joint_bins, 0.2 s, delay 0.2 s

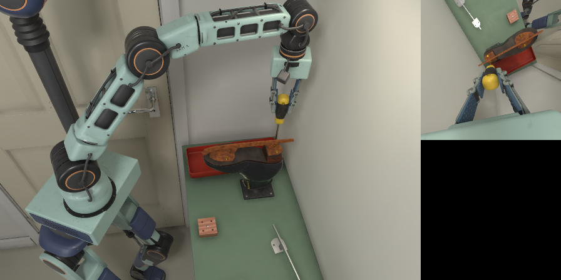R joints -48 35 -17 56 9 89 110, 486 368 1195, 2 1 -100, -97 -24 -2, 32. Torso joints 388. Base. Camera 542 -382 1891, -22 61 -76, 94 34 0

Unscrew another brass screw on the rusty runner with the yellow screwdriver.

134 127 140 128 120 127 69 0 128 128 128 128
